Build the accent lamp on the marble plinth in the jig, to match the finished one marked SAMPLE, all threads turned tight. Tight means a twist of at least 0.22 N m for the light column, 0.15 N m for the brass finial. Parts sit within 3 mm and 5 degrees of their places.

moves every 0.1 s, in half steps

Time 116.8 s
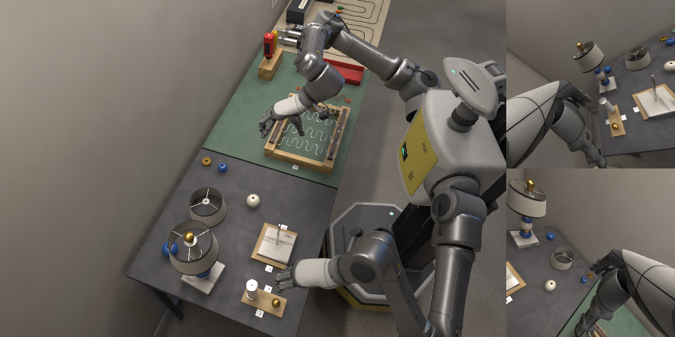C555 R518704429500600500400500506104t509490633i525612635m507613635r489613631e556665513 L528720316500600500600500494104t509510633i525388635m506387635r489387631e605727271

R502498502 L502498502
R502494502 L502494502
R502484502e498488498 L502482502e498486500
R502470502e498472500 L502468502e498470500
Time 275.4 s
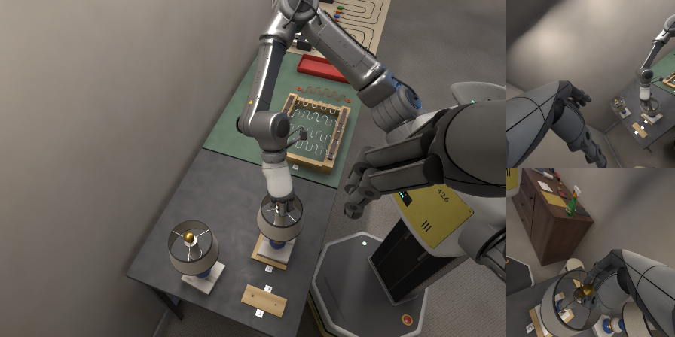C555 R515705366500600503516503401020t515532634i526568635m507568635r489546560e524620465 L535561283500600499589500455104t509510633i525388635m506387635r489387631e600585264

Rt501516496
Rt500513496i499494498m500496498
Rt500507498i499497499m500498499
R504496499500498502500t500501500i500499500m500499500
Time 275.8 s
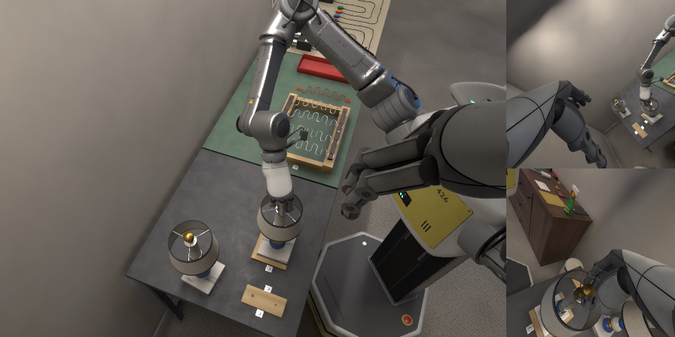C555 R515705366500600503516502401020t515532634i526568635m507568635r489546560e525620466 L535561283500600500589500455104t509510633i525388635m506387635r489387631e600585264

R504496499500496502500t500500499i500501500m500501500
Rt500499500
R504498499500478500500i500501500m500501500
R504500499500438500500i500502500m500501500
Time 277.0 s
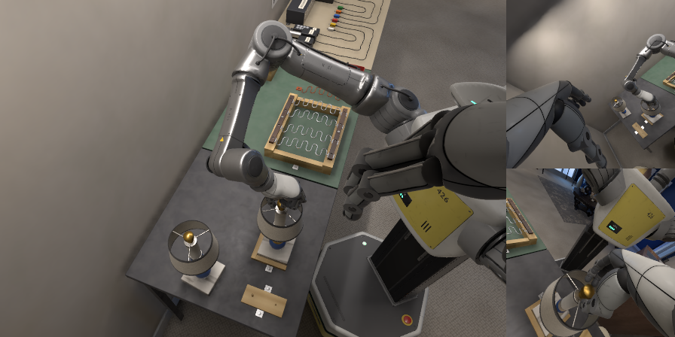C555 R515705366497600499599503516034t514525634i526576636m507576635r489543571e506631438 L535561282500600500589500455104t509510633i525388635m506387635r489387631e600585264

R500498500502394502500
R502498500502394502500
R502498502502394502500e497488433
R502498502502394502500r500500501
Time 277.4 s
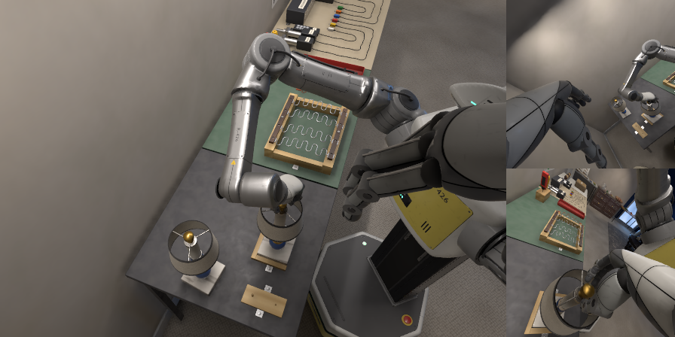C555 R515705366499600497560503580034t514526634i526576636m507576635r489543571e505630424 L535561282500600500589500455104t509510633i525388635m506387635r489387631e600585264

R502498502503394504500e511466453
R502498500501394504500e519454460
R502498500500394502500
R502498502502394502500e513474495
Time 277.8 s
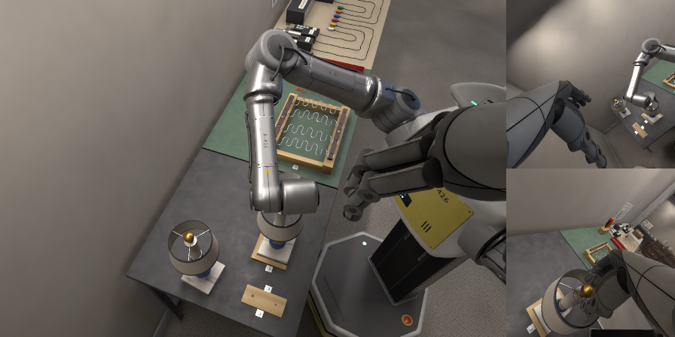C555 R515705366501600496486504599034t514525634i526576636m507576635r489543572e507622418 L535561282500600500589500455104t509510633i525388635m506387635r489387631e600585264

R500498502500394502500
R500498502500394502500
R500498502500394502500e513484546
R502498502498396502500
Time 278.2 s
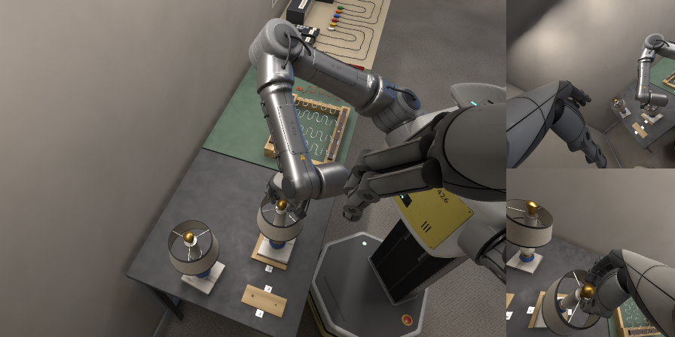C555 R515705366503600499421503561034t514526634i526576636m507576635r489543572e510619424 L535561282500600500589500455104t509510633i525388635m506387635r489387631e600585264

R502498502498394502500
R502498502498394500500
R500498502498394500500
R501498504498394500500
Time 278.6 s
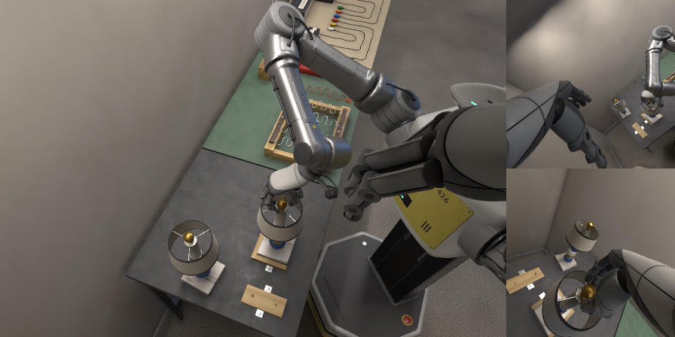C555 R515705365504600501400504498034t514526634i526576636m507576635r489543572e513621444 L535561282500600500589500455104t509510633i525388635m506387635r489387631e599585264

R503498504498396500500
R502498502498398500500
R502498500496414501500e533534583
R500496500496452499500
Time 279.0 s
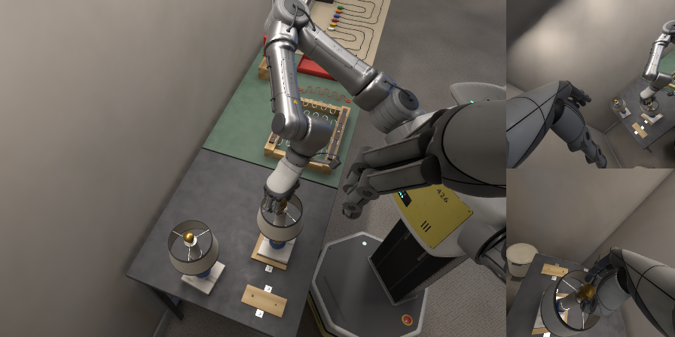C555 R515705366501600504433504426034t514526634i526576636m507576635r489543572e520628465 L535561283500600499589500455104t509510633i525388635m506387635r489387631e599585264

hold
hold
R504500499
Rt500503500i499497500m500498500
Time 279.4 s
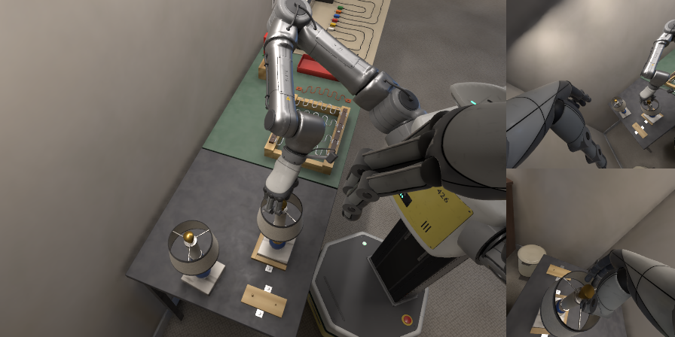C555 R515705366502600503438503421034t514526634i526576636m507576635r489543572e521629468 L535561282500600500589500455104t509510633i525388635m506387635r489387631e599585264

R502498502498502500500t501506500i499494500m500494500
R502498500498504500500t501509500m500491500
R502498500500504500500t501504500i500494500m500495500
R502498500500504500500t500499500i500495500m500495500
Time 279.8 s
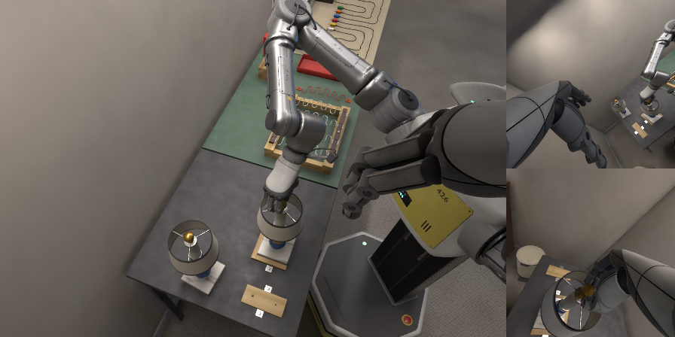C555 R515705366502600502437503422023t515531635i525570636m507569635r489543572e521629468 L535561283500600499589500455104t509510633i525388635m506387635r489387631e599585264

R502500500500506500500t500505498i500498499m500498499r500500499
R504500499500512500500t501512497i499497498m500496498r500500497
R504500499500522500500t501513497
R504498499500544500500t501512497i500497499m500496498r500500497
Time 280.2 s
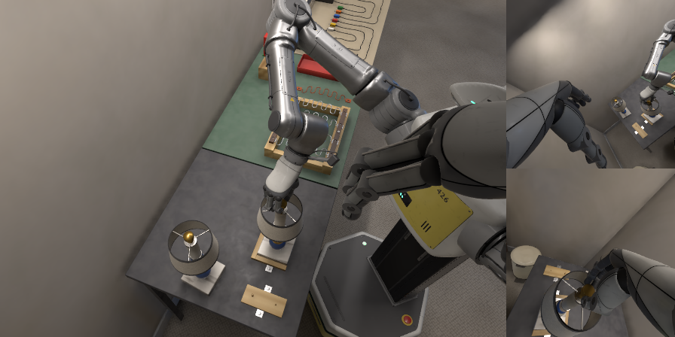C555 R515705366503600502432503427021t515531634i525568635m507568635r489543570e520628466 L535561282500600500589500455104t509510633i525388635m506387635r489387631e599585264

R502498500502576500500t501513497i500495499m500495498r500500497e469468423
R502498498502600502500t501513496i499494498m499493497r500500497
R502498498502610502500t501514496i499493498r500501497
R502498498502610502500t501514496r500501497e466476368
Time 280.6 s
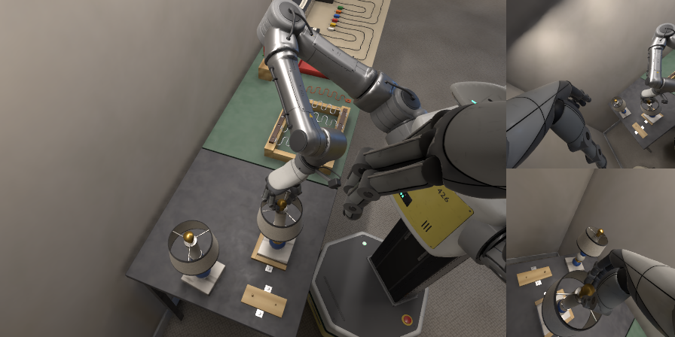C555 R515705366504600499401504487020t516532634i526568635m506569635r489544565e513622446 L535561282500600500589500455104t509510633i525388635m506387635r489387631e600585264

R502498500502610502500t501514496i499494499r500501497
R502498500504610501500t501514496r500501497
R502498500504612501500t501514496e482506408
R502500500502612500500t501514496i499494498r500501498e494496426
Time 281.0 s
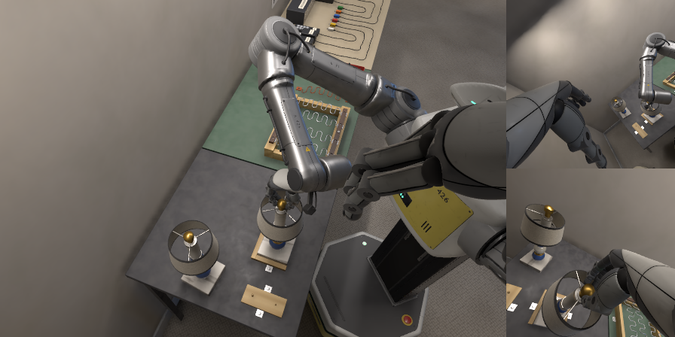C555 R515705366502600498422503563020t516532634i526568635m506569635r489545562e509621424 L535561282500600500589500455104t509510633i525388635m506387635r489387631e599585264

R502500502502610500500t501514496r500501499e499492445
R502498502502610500500t501514496r500501499
R502498502502610500500t501514496e489520484
R502500502500610500500t500513496
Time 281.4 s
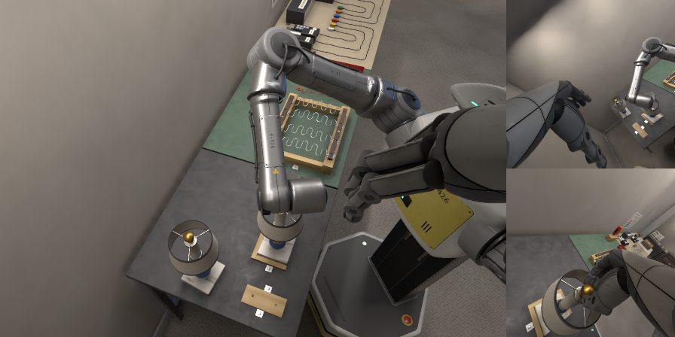C555 R515705366500600497482503598020t516533634i526569635m506569635r489546561e508621417 L535561282500600500589500455104t509510633i525388635m506387635r489387631e600585264

R502500502500610500500t500513496
R503498504500610498500t500513496e492520532
R504498501498610498500t500513496
R504498501498610500500t500513496
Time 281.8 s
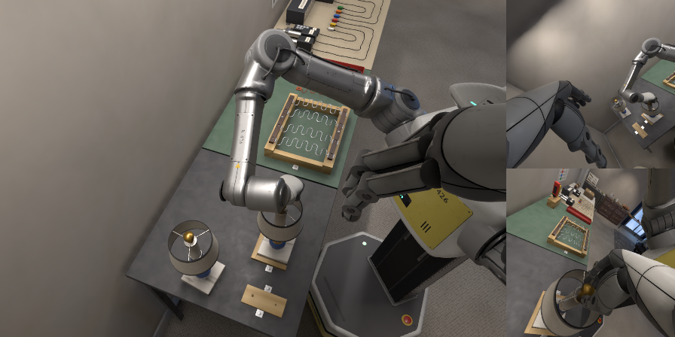C555 R515705366498600499567502574020t516533634i526569635m506568635r489546560e507625423 L535561282500600500589500455104t509510633i525388635m506387635r489387631e600585264

R504500501498608500500t500513496
R502500502498610500500t500513496
R502498502498610498500t500513496
R504498501498610498500t500514496
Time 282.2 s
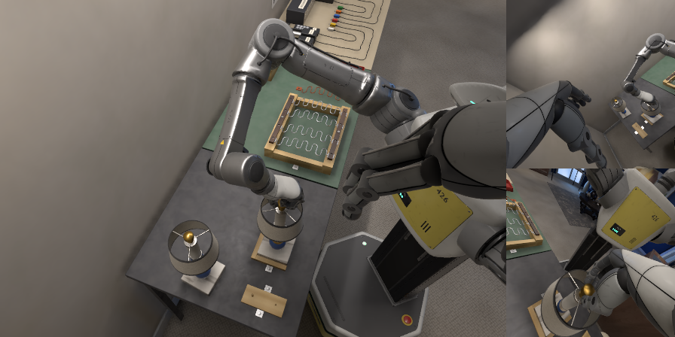C555 R515705366497600501600503503020t516532634i526568635m506568634r489546560e508627439 L535561282500600500589500455104t509510633i525388635m506387635r489387631e600585264

R504498499498608500500t500514496
R504498499498610500500t500514496m501495498
R504498499498610500500t500514496
R504498499498610502500t500514496e552472569
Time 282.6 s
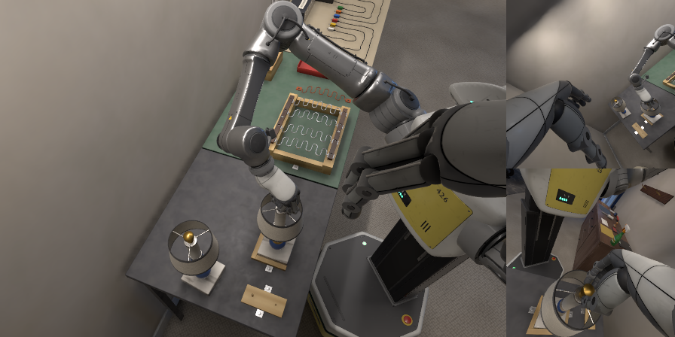C555 R515705366499600504571503429020t516532634i526568635m507568634r489546560e516626457 L535561283500600500589500455104t509510633i525388635m506387635r489387631e600585264

R504498499498608502500t500514496
R504498499496592503500t500514496
R504498499496550501500t500514496
Rt500514496
